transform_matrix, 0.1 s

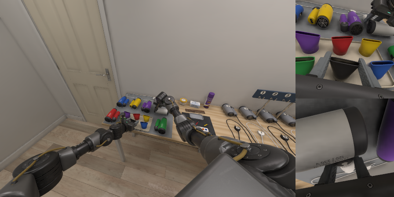R 714 -512 24, 47 -26 -84, 66 73 14, 34. L 640 -216 50, 51 -73 -45, -82 -57 0, 58. Camera 126 -45 643, 70 -41 -58, -50 -86 0
right matrix: -0.581 0.664 0.470 0.714 0.629 0.733 -0.259 -0.512 -0.516 0.144 -0.844 0.024; gripper: 0.034
left matrix: 0.254 -0.822 0.510 0.640 -0.372 -0.570 -0.733 -0.216 0.893 -0.003 -0.450 0.050; gripper: 0.058

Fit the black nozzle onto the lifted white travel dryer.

right matrix: -0.583 0.665 0.467 0.713 0.629 0.733 -0.259 -0.511 -0.514 0.143 -0.846 0.030; gripper: 0.000
left matrix: 0.254 -0.822 0.510 0.640 -0.372 -0.570 -0.733 -0.217 0.893 -0.003 -0.450 0.061; gripper: 0.049
